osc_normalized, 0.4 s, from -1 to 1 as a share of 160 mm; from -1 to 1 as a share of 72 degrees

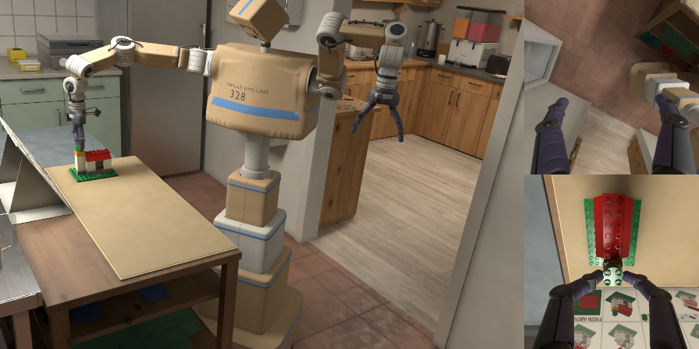R 383 -585 133, 1 1 -100, 58 81 1, 25, tips 0 -19 145, 0 22 146. L 300 502 382, 0 0 -100, 0 -100 0, 126, tips 0 75 146, 0 -74 147. Base. Camera 1832 673 831, -87 -31 -38, -36 93 9

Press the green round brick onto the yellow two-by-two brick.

[0.006, -0.005, 0.061, 0.000, 0.000, 0.000, 0.34, 0.000, -0.186, 0.037, 0.000, 0.232, 0.066, 0.004, -0.011, 0.004, 0.000, 0.000, 0.000, -1.00, 0.000, 0.000, 0.000, 0.000, 0.000, 0.000, 0.000, 0.000, 0.000]
